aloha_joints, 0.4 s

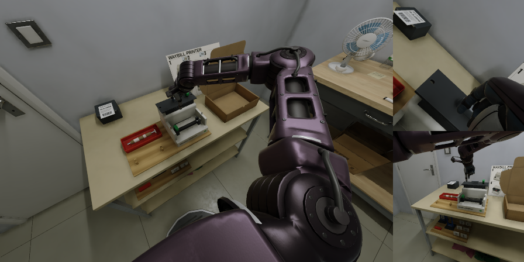R joints 103 52 -111 104 65 -53 57, 560 -194 232, 0 1 -100, 100 9 0, 34, tips 12 7 104, 13 72 105, 6 36 62, -8 35 54, -18 33 50. Torso joints 713. Camera 115 -40 627, 53 -31 -79, -50 -86 0
[1.805, 0.916, -1.944, 1.811, 1.132, -0.930, 0.998, 0.42, 0.012, 0.007, 0.104, 0.013, 0.072, 0.105, 0.006, 0.036, 0.062, -0.008, 0.035, 0.054, -0.018, 0.033, 0.050, 0.713]

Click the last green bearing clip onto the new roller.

[1.753, 0.857, -1.929, 1.389, 1.368, -0.810, 0.608, 0.43, 0.012, 0.007, 0.104, 0.013, 0.072, 0.106, 0.006, 0.036, 0.063, -0.008, 0.034, 0.055, -0.018, 0.033, 0.050, 0.714]
